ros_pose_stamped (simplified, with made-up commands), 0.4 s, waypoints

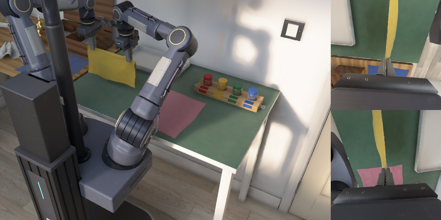R 404 60 185, 9 0 -100, 100 -2 9, 2. L 408 266 184, 7 0 -100, -100 2 -7, 2. Base. Camera -648 -713 912, 69 38 -61, 50 -87 2
right_pose: {position: {x: 0.4040, y: 0.0600, z: 0.1851}, orientation: {x: 0.715, y: 0.698, z: 0.032, w: 0.029}}
right_gripper: {position: 0.0019}
left_pose: {position: {x: 0.4081, y: 0.2662, z: 0.1842}, orientation: {x: -0.700, y: 0.714, z: -0.027, w: 0.026}}
left_gripper: {position: 0.0023}
base: {forward: 0.0000, left: 0.0000, turn_left: 0.000}

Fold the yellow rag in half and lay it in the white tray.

right_pose: {position: {x: 0.5068, y: 0.0306, z: 0.1895}, orientation: {x: 0.703, y: 0.691, z: 0.117, w: 0.119}}
right_gripper: {position: 0.0001}
left_pose: {position: {x: 0.5095, y: 0.2376, z: 0.1883}, orientation: {x: -0.694, y: 0.702, z: -0.114, w: 0.111}}
left_gripper: {position: 0.0051}
base: {forward: -0.0001, left: 0.0002, turn_left: 0.000}
